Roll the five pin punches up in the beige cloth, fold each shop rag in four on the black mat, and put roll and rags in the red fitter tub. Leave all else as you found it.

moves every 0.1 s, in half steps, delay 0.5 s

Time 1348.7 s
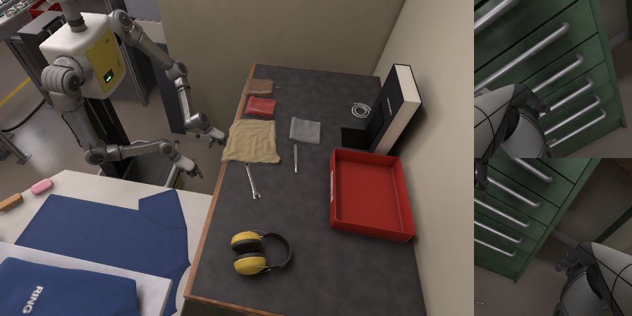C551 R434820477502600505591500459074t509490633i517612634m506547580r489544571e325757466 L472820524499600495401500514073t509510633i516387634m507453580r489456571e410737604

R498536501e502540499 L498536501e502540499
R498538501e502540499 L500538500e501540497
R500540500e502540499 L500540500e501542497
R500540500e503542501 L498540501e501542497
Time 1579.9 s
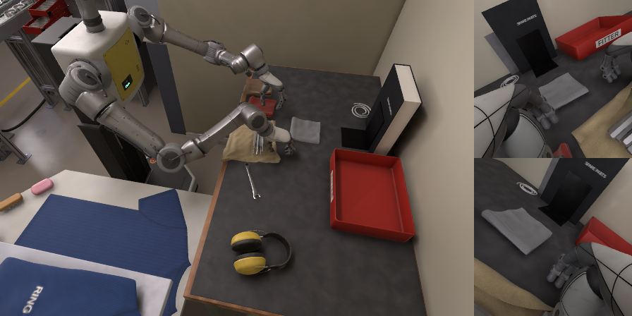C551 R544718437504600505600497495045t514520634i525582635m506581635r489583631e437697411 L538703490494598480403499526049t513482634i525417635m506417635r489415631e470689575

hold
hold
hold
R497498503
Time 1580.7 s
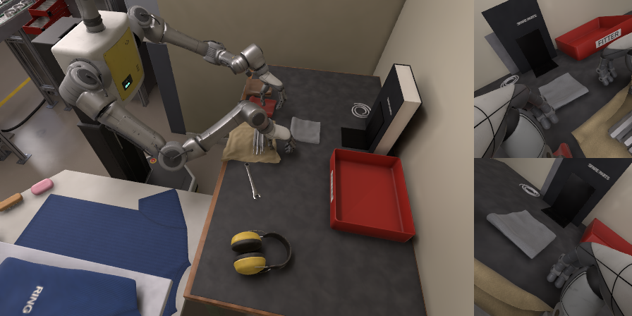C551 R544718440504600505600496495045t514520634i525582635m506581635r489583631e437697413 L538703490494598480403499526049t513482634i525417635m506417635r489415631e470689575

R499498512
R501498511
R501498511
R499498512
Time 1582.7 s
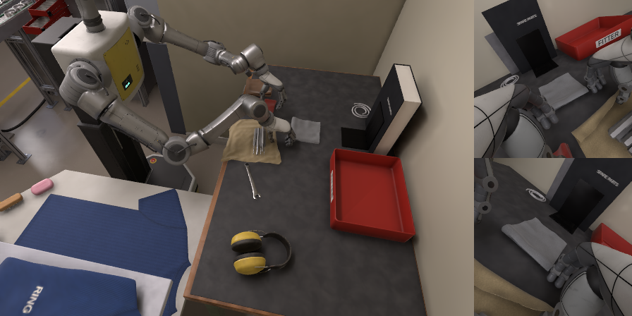C551 R546718450504600505600497495045t514520634i525582635m506581635r489583631e440697419 L538703490494598480403499526049t513482634i525417635m506417635r489415631e470689575

Rt501504500i500495500m500495500r500496500
R496498500m500495500r500496500
R494498501t501504500i500495500m500495500r500496500
R493498499t501503500i500495500m500495500r500496500
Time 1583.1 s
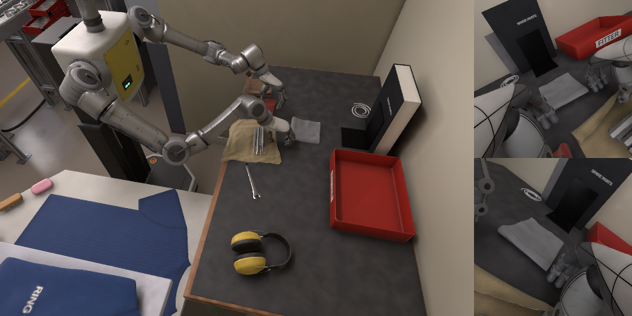C551 R545717450506600505599495490042t514523634i525580635m506581635r489579631e439698419 L538703490494598480403499526049t513482634i525417635m506417635r489415631e470689575

R493498499t501503500i500495500m500495500r500496500
Rt501503500i500495500m500495500r500496500
R494498501t501503500i500496500m500496500r500496500
R494498501t501503500i500495500m500495500r500496500
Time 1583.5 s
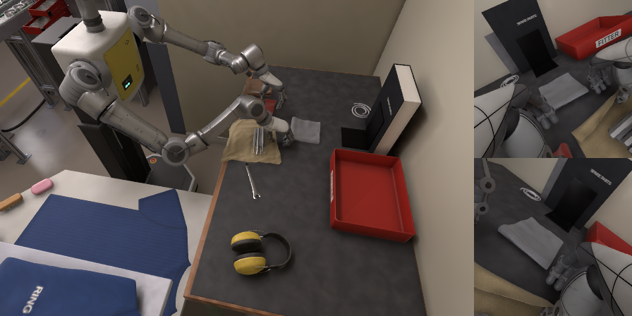C551 R544718450506600505599495490032t515526634i525575635m506575635r489575631e438699419 L538703490494598480403499526049t513482634i525417635m506417635r489415631e470689575

R494498501t501503500r500496500
R492498502t501503500i500496500m500496500r500496500
R491498500t501504500i500495500m500495500r500496500
R491498500i500495500m500495500r500496500
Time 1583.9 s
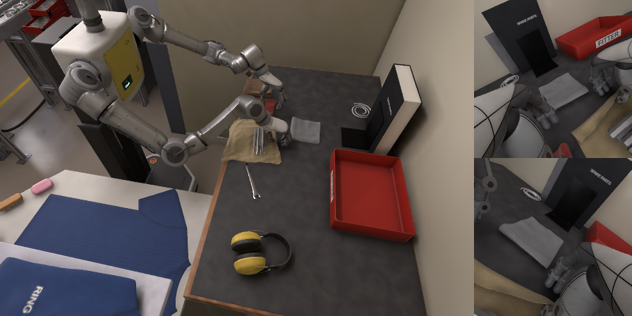C551 R543718450506600505599495490023t515530634i525569635m506569635r489570631e438699419 L538703490494598480403499526049t513482634i525417635m506417635r489415631e470689575

R489498501t501504500i500495500m500495500r500496500
R489498501t501503501i500495500m500495500r500496500
Rt501503501i500495500m500495500r500496500
Rt501504500i500494500m500495500r500496500
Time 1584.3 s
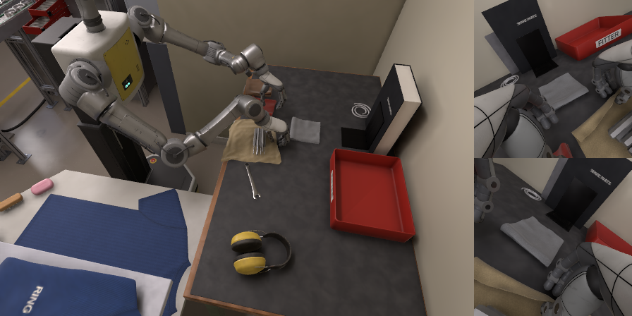C551 R542718450506600505599495490014t516533634i525564635m506564635r489565631e437700419 L538703490494598480403499526049t513482634i525417635m506417635r489415631e470689575

Rt501506500i500494499m500494500r500496500
Rt501506500i500495499m500495500r500496500
Rt501505500r500496500
Rt501507499i499497499r500495500
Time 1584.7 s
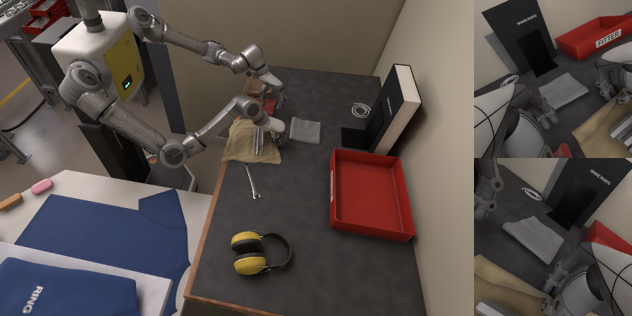C551 R541718450506600505599495490004t516537635i525558636m506557636r489561631e436701418 L538703490494598480403499526049t513482634i525417635m506417635r489415631e470689575

Rt501509499r500495500
Rt501512496i498493497m500495497r500497500
Rt502520492i497488495m499493496
Rt503527488i495484493m499490494
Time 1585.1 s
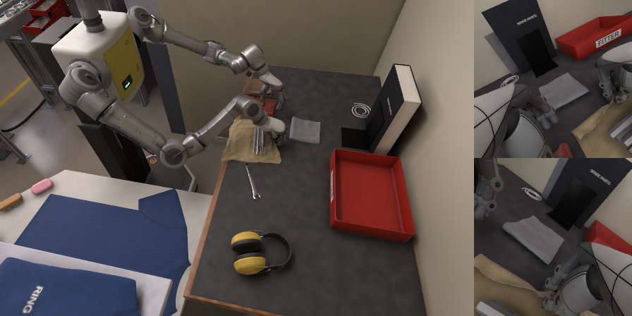C551 R541718450506600505599495490000t517541635i526554636m507553637r489555631e436701418 L538703490494598480403499526049t513482634i525417635m506417635r489415631e470689575

Rt503527489i495486494m499491495
Rt503525489
Rt503525490
Rt503524490
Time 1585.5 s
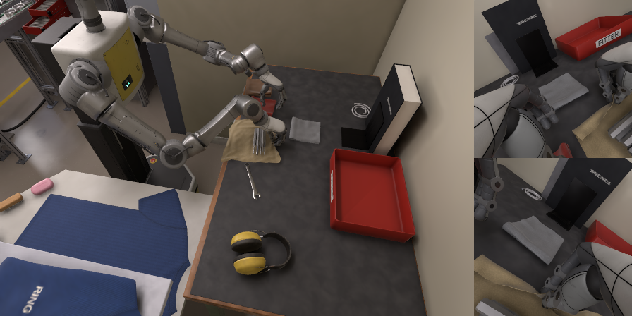C551 R541718450506600505599495490000t517542635i526553635m507553636r489551631e436701418 L538703490494598480403499526049t513482634i525417635m506417635r489415631e470689575

R496496502t503524490
R496492500t503524490
R496490500499500498500t503524490
R494488501501500497500t503524490
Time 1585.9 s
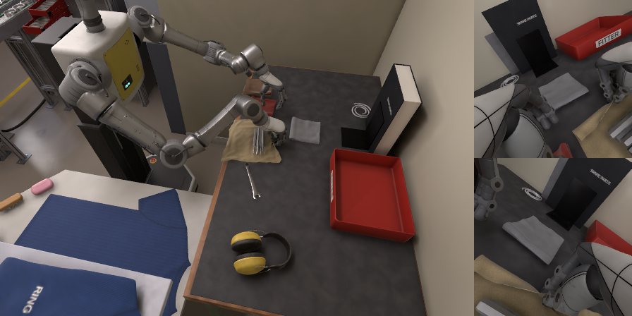C551 R541718450506600505599495490000t518545635i525553635m507553636r489551631e436701418 L538703490494598480403499526049t513482634i525417635m506417635r489415631e470689575

R492486502501500497500t503524490
R492484502501500497500t503524490
R492484502501500497500t503524490
R491484500501500497500t503524490
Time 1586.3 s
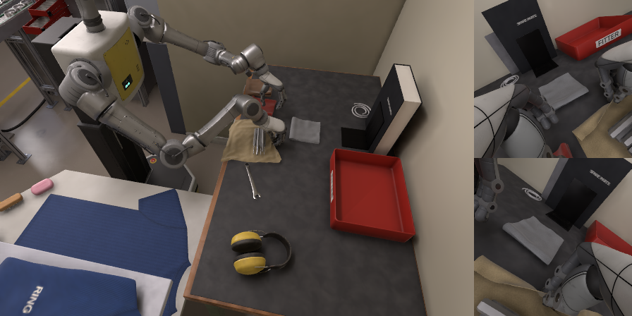C551 R540717450506600504599494490000t517545635i525553635m507553636r489551631e436701418 L538703490494598480403499526049t513482634i525417635m506417635r489415631e470689575

R489484501501500497500t503524490
R489486501501500497500t503524490
R488488503501500497500t503524490e498500492
R488488503500500496500t503524490
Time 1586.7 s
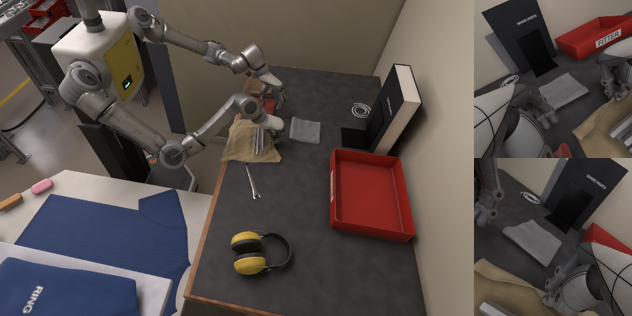C551 R539714450508600505599492490000t517544635i525553635m507553636r489551631e436701418 L538703490494598480403499526049t513482634i525417635m506417635r489415631e470689575

R487488501t503524490
R487488501501500497500t503524490
R486488502503500497500t503525490
R488488503t503525490
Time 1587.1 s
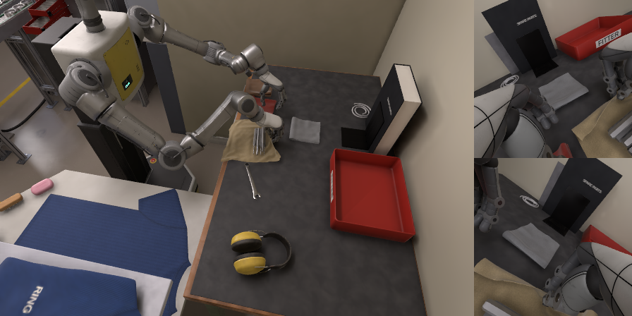C551 R537711451510599506599490490000t517544635i525553635m507553636r489551631e435702417 L538703490494598480403499526049t513482634i525417635m506417635r489415631e470689575

R490490502501500497500t503525490
R492492502t503524489
R494494501t503524489
R494494501t503524489
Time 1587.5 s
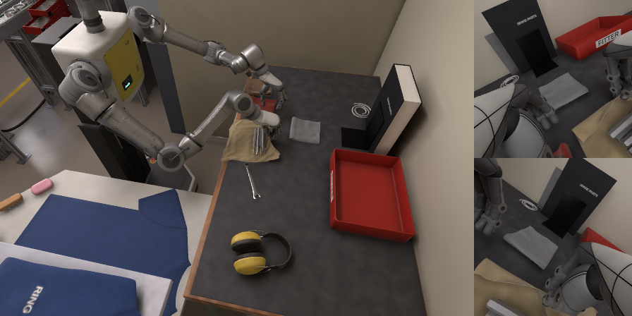C551 R535709451513599507599488489000t517544635i525553635m507553636r489551631e433703416 L538703490494598480403499526049t513482634i525417635m506417635r489415631e470689575

Rt503524490
Rt503525490
Rt503525490
Rt503525490
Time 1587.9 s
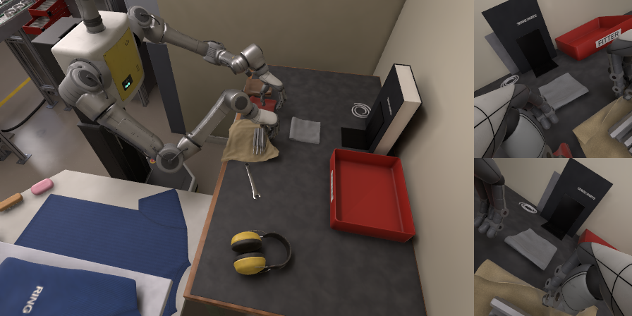C551 R534707452514599507598487489000t517544635i525553635m507553636r489551631e433704415 L538703490494598480403499526049t513482634i525417635m506417635r489415631e470689575

R498498501499500498500t503524489
Rt503524489
Rt503524489
R494498501t503525490
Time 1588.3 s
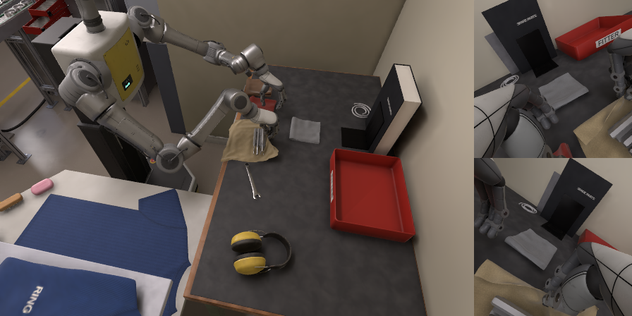C551 R534707452514599507599487489000t517545635i525553635m507553636r489551631e433704415 L538703490494598480403499526049t513482634i525417635m506417635r489415631e470689575

R491498500501500497500t503525490
R489496501t503525490
R486496502500500496500t503524490
R484496503t503524489
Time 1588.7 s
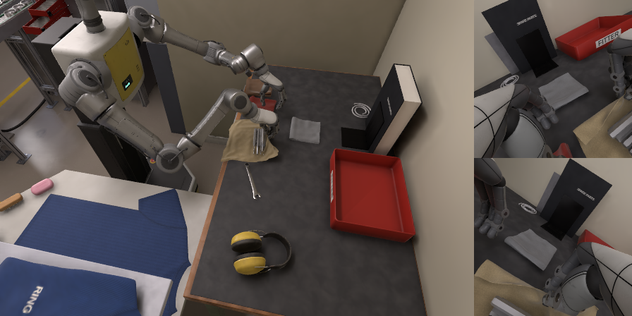C551 R534707452515599507598486489000t517544635i525553635m507553636r489551631e433704415 L538703490494598480403499526049t513482634i525417635m506417635r489415631e470689575

R484496503499500494500t503524489
R484496503t503524489
R481498502499500494500t503525490
R481498502499502494500t503525490
